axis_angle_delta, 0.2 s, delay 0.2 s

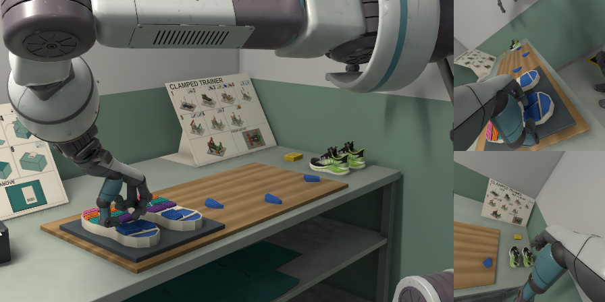R 651 -183 333, 0 0 -100, 100 0 0, 119, tips 21 -14 152, 30 130 154, 6 130 155. L 385 542 65, 0 0 -100, -57 82 0, 21, tips 24 -29 133, 25 -87 136, 9 -54 93. Base. Camera -872 719 539, 92 -30 -24, -31 -95 0

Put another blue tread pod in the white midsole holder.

right position: -0.1 0.0 0.0
left position: 0.0 0.0 3.1; rotation: 0.07 -0.08 0.99 15.4; gripper: 2.7; thumb: 0.0 0.4 0.0; index: -0.1 -0.4 -0.1; middle: 0.0 0.0 -0.1
base: 0.0 0.0 0.0
